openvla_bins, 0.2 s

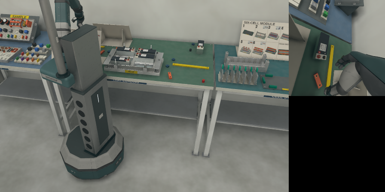R -511 -548 2180, 44 77 46, -55 -17 81, 70, tips 15 4 124, 21 89 125, 4 89 125. Base. Camera 1947, -1 -78 -63

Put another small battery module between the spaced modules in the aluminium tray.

116 131 133 103 97 88 188 128 128 128 128 128 128 128 128 128 128 128 128
